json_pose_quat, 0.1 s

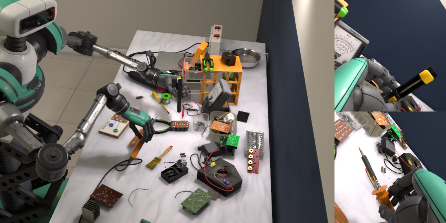R 541 -33 84, 11 -13 -99, 99 11 10, 11, tips 22 40 122, 21 69 127, 4 64 127, -12 52 121, -27 57 109. L 652 172 156, 36 -93 -9, -93 -36 -4, 14, tips 15 -30 125, 23 -59 125, 6 -59 125, -10 -43 56, -22 -42 50. Base. Camera 787 -1329 1181, -10 80 -59, 99 15 4
{"right": {"position": [0.541, -0.033, 0.084], "rotation": [0.085, 0.667, 0.740, -0.010], "gripper": 0.011, "thumb": [0.022, 0.040, 0.122], "index": [0.021, 0.069, 0.127], "middle": [0.004, 0.064, 0.127], "ring": [-0.012, 0.052, 0.121], "little": [-0.027, 0.057, 0.109]}, "left": {"position": [0.652, 0.172, 0.156], "rotation": [0.369, 0.602, -0.428, 0.563], "gripper": 0.014, "thumb": [0.015, -0.030, 0.125], "index": [0.023, -0.059, 0.125], "middle": [0.006, -0.059, 0.125], "ring": [-0.010, -0.043, 0.056], "little": [-0.022, -0.042, 0.050]}, "base": [0.000, 0.000, 0.000]}

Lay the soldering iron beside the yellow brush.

{"right": {"position": [0.544, -0.042, 0.068], "rotation": [0.131, 0.692, 0.708, -0.055], "gripper": 0.000, "thumb": [0.021, 0.058, 0.114], "index": [0.019, 0.051, 0.122], "middle": [0.005, 0.059, 0.126], "ring": [-0.013, 0.052, 0.120]}, "left": {"position": [0.652, 0.172, 0.157], "gripper": 0.000, "thumb": [0.015, -0.041, 0.122], "index": [0.023, -0.054, 0.124], "middle": [0.005, -0.053, 0.123], "ring": [-0.010, -0.043, 0.055], "little": [-0.021, -0.042, 0.050]}}
